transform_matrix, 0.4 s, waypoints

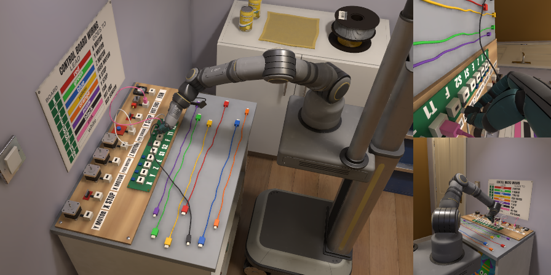R 581 191 925, 63 5 -77, -6 100 2, 4, tips 13 26 105, 13 47 106, 6 37 55. Base. Camera 173 1101 1960, 17 -65 -74, -97 -26 0
matrix: -0.771 -0.057 0.635 0.581 -0.031 0.998 0.051 0.191 -0.637 0.020 -0.771 0.925; gripper: 0.004; thumb: 0.013 0.026 0.105; index: 0.013 0.047 0.106; middle: 0.006 0.037 0.055
base: 0.000 0.000 0.000

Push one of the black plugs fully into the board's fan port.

matrix: -0.774 0.014 0.633 0.581 0.065 0.996 0.057 0.193 -0.629 0.085 -0.772 0.914; gripper: 0.000; thumb: 0.014 0.034 0.103; index: 0.015 0.038 0.103
